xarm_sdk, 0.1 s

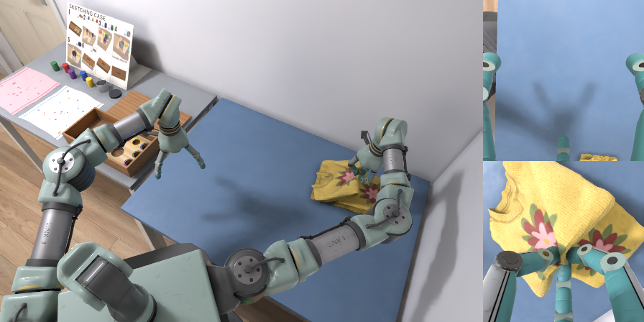R 306 -739 120, 8 3 -100, -65 -76 -7, 3, tips 0 -11 144, 8 5 143, -7 5 143. L 501 -146 199, 0 0 -100, 100 -3 0, 142, tips 0 82 146, 71 -41 146, -71 -41 146. Base. Camera -152 -132 1016, 57 -20 -79, -32 -95 1
right.set_servo_cartesian([306.3, -739.2, 119.7, -176.0, -2.3, -40.6])
right.set_gripper_position(19)
right.move_thumb(0.0, -10.6, 143.6)
right.move_index(7.5, 5.2, 143.3)
right.move_middle(-7.5, 5.1, 143.2)
left.set_servo_cartesian([500.5, -146.1, 199.4, -179.9, -0.1, 88.2])
left.set_gripper_position(850)
left.move_thumb(0.0, 81.9, 146.2)
left.move_index(71.3, -40.7, 146.4)
left.move_middle(-71.2, -41.1, 146.3)
base.move(0.0, 0.0, 0.0)

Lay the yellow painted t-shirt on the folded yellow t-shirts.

right.set_servo_cartesian([301.8, -744.9, 119.7, -176.4, -2.5, -40.7])
right.set_gripper_position(78)
right.move_thumb(0.0, 7.9, 132.5)
right.move_index(-15.4, -8.9, 124.3)
right.move_middle(15.5, -8.9, 124.3)
left.set_servo_cartesian([500.8, -146.0, 199.3, -179.9, 0.0, 88.4])
left.move_thumb(0.0, 81.8, 146.2)
left.move_index(71.3, -40.6, 146.5)
left.move_middle(-71.1, -41.4, 146.4)
base.move(-0.1, -0.1, 0.0)
